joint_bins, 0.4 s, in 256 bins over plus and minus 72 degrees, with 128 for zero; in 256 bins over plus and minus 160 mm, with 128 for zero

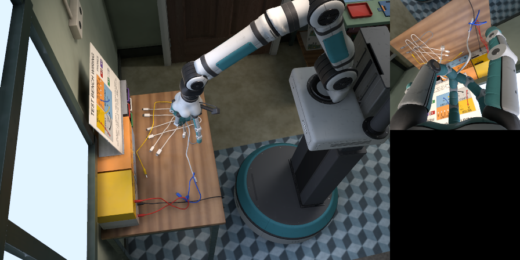R joints -7 19 107 0 45 -5, 598 68 1184, 16 2 -99, 97 20 16, 0, tips 0 -7 134, 89 -29 145, 5 4 134, -6 3 134, -100 -32 140. Torso joints 849. Base. Camera 628 781 2360, -5 -49 -87, -99 11 0

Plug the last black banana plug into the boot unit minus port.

130 128 128 127 128 126 2 128 128 128 128 128 128 128 128 128 128 128 128 128 128 128 128 128 128 128
